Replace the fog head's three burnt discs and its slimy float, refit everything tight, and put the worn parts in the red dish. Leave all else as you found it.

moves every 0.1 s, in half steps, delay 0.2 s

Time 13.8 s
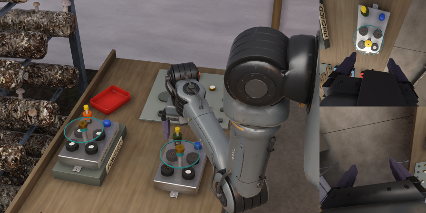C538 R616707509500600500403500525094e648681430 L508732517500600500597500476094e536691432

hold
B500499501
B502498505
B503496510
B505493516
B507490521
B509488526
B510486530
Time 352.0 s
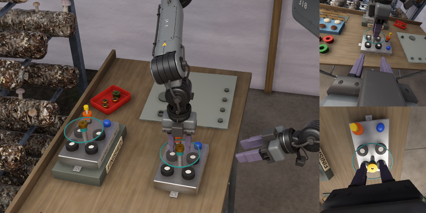C538 R505749525500600500600500502037e504649591 L547737508419550530535500594048e620683417

R500500500500396500500e489468487
R500498500500396500500
R500498500500394500500
R500500500500394500500
R500500500500396500500
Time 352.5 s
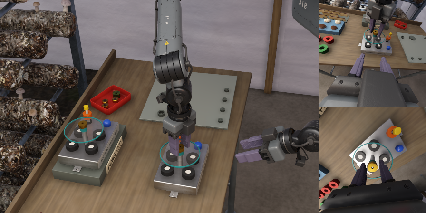C538 R505749525500600500553500585037e502641588 L547737508419550530535500594048e620683417

R500500500500396500500e493468482
R500500500500396500500
R500500500500396500500
R500500500500396500500
R500500500500394500500e498484492
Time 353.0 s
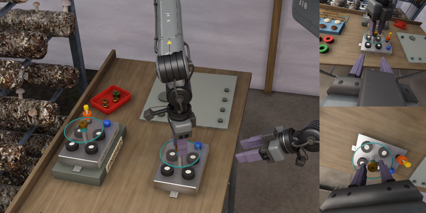C538 R505749525500600500457500590037e500634583 L547737508419550530535500594048e620683417

R500500500500394500500e500498500
R500500500500396500500e500500500
R500500500500396500500e500502502
R500500500500394500500e500500500
R500500500500396500500e500498500
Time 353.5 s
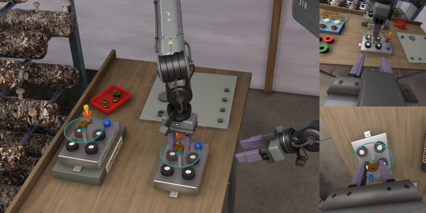C538 R505749525500600500401500513037e500632582 L547737508419550530535500594048e620683417

R498500498500404500500e500500500
R500500500500438500500
hold
hold
R500500500500500500462
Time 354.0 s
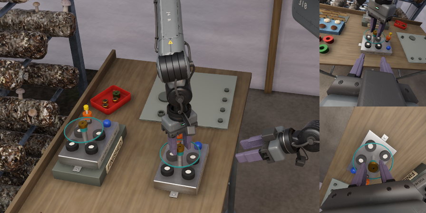C538 R505749525500600500414500449037e500631582 L547737508419550530535500594048e620683417

hold
hold
hold
hold
hold
hold
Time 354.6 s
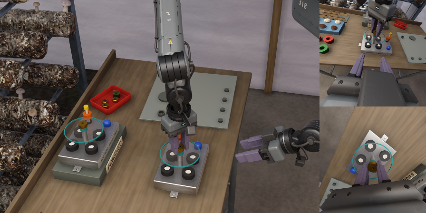C538 R505749525500600500414499449025e500631582 L547737508419550530535500594048e620683417

hold
R502500500500546500500
R502500500500590500500
R502500500500604500500
R502500500500606500500
R502500500500608500500
R502500500500606500500
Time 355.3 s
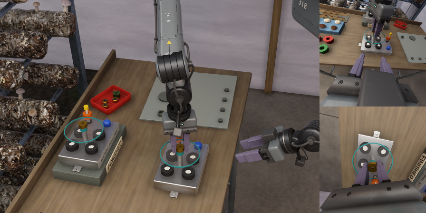C538 R505749525499600500400499509025e501638586 L547737508419550530535500594048e620683417

R502500500500606500500
R502500500500608500500
R502500500500606500500
R502500500500606500500e509522512
R502500500500608500500
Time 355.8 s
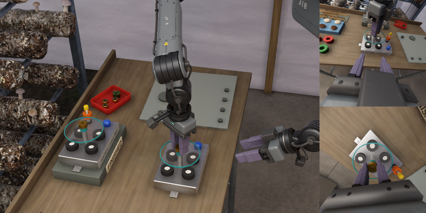C538 R505749525500600500454499589025e503646590 L547737508419550530535500594048e620683417

R502500500500608500500
R502498500500606500500
R502498500500606500500
R502498500500608500500e506514508
R502498500500608500500e498496502
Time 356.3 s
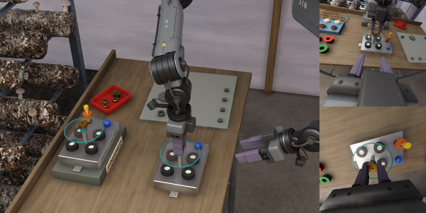C538 R505749525500600501550500587025e506653592 L547737508419550530535500594048e620683417

R502498500500606500500e498498502
R502498500500606500500e498496502
R502498500500606500500
R502498500500606500500e500498502
R502498500500606500500
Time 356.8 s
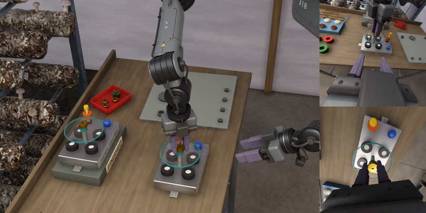C538 R505749525500600500600500504025e506653593 L547737508419550530535500594048e620683417

R502498500500606500500e500500502
R502498500500606500500e498496502
R502498500500606500500
R502498500500606500500
R502498500500598500512e508516506
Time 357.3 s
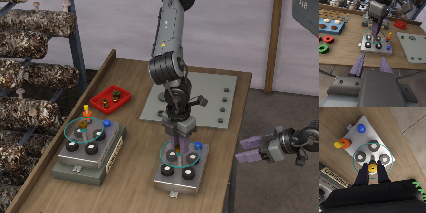C538 R505749525500600500557500418025e507654593 L547737508419550530535500594048e620683417

R502498500500560500500
R502498500500520500500
hold
hold
hold
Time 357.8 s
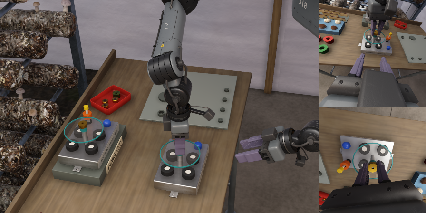C538 R505749525500600500503500400032e508657594 L547737508419550530535500594048e620683417

R498500500500492500500
R498500500500456500500
R500500500500418500500
R500500500500398500500
R500500500500396500500e487474491
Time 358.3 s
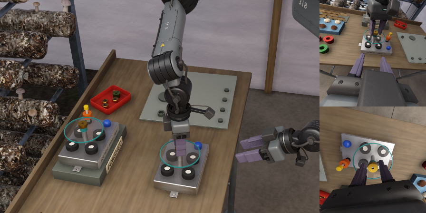C538 R505749525500600500526500403037e507655594 L547737508419550530535500594048e620683417

R500500500500396500500
R500498500500396500500
R500500500500396500500
R500500500500396500500e489472489
R500500500500396500500
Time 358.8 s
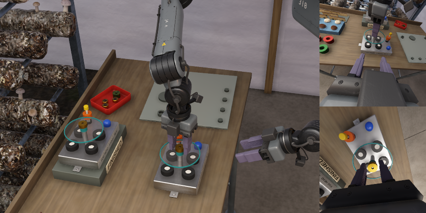C538 R505749525500600500595500469037e504649591 L547737508419550530535500594048e620683417

R500498500500396500500
R500500500500396500500
R500500500500396500500e491470484
R500500500500396500500
R500500500500396500500
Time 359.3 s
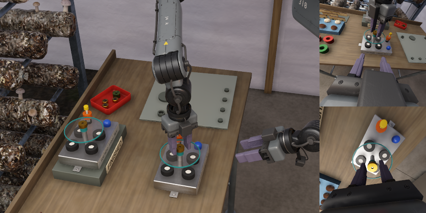C538 R505749525500600500578500562037e502642588 L547737508419550530535500594048e620683417

R500500500500396500500
R500498500500396500500e493468480
R498498500500394500500
R500500500500394500500
R500500500500396500500e498484494
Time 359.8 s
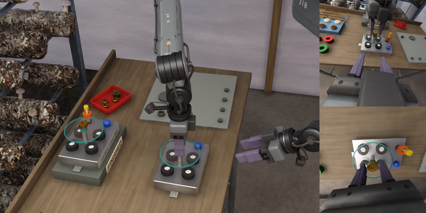C538 R505749525500600500491500600038e500634583 L547737508419550530535500594048e620683417

R500500500500396500500e500496496
R500500500500396500500e500498500
R500500500500396500500e500500502
R500500500500396500500e500498500
R500500500500396500500e500502504
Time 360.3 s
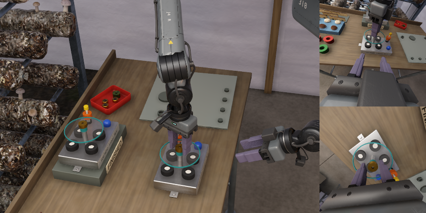C538 R505749525499600500411499546037e500632582 L547737508419550530534500594048e620683417

R500500498500396500500e500500502
R500500500500404500500e500502502
R500500500500440500500
R500500502500478498500
R500500500
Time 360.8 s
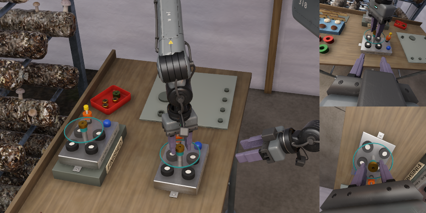C538 R505749525499600500409499458037e500632582 L547737508419550530535500594048e620683417

R498500500500502500462
hold
hold
hold
hold
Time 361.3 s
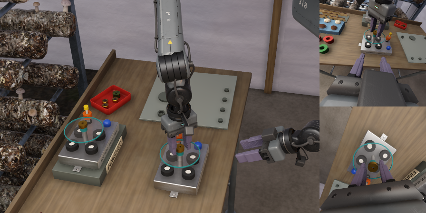C538 R505749525500600500411500454034e500632582 L547737508419550530535500594048e620683417

hold
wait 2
R502500500500542500500
R502500500500586500500
R502500500500604500500
R502500500500604500500
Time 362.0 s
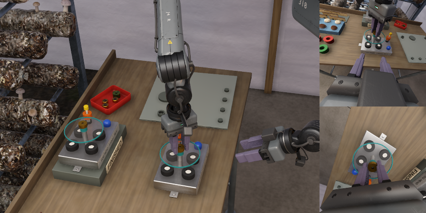C538 R505749525500600500403500475025e500634584 L547737508419550530535500594048e620683417

R502500500500604500500
R502500500500604500500
R502500500500604500500
R502500500500604500500
R502500500500604500500e507522512
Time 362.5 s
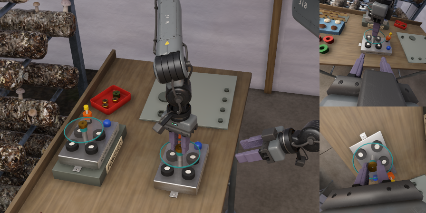C538 R505749525500600500426500567025e502643589 L547737508419550530535500594048e620683417

R502500500500604500500
R502500500500604500500
R502500500500604500500
R502500500500604500500
R502500500500604500500
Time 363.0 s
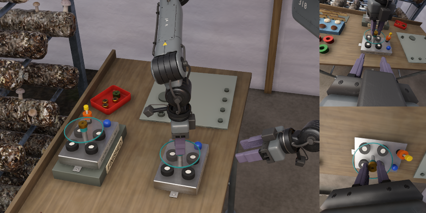C538 R505749525500600500515500599025e505650592 L547737508419550530535500594048e620683417

R502500500500602500500e508516508
R502500500500602500500e500500502
R502500500500604500500e500500502
R502498500500604500500e498496500
R502498500500604500500e500498502
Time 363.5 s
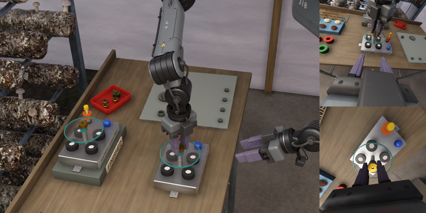C538 R505749525500600501591500542025e506653593 L547737508419550530535500594048e620683417

R502498500500604500500e500500502
R502498500500604500500e500500502
R502498500500604500500e500502504
R502498500500604500500e498496502
R502498500500604500500
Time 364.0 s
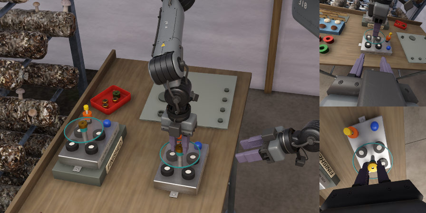C538 R505749525500600500585500447025e506654593 L547737508419550530535500594048e620683417

R502498500500604500500
R502498500500596500512e508516508
R502498500500560500500
hold
hold
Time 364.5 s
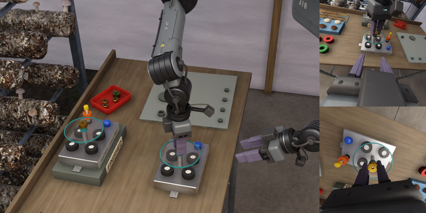C538 R505749525500600500509500400025e508656594 L547737508419550530535500594048e620683417

R498500500500500500500
R498500500
R500500500500492500500
R500500500500456500500
R500500500500416500500
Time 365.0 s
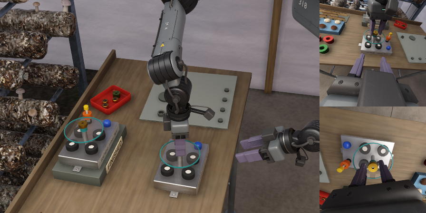C538 R505749525500600500506500400037e508656594 L547737508419550530535500594048e620683417

R500500500500398500500
R500500498500396500500e488474493
R500500500500396500500
R500498500500396500500
R500500500500396500500e489474491
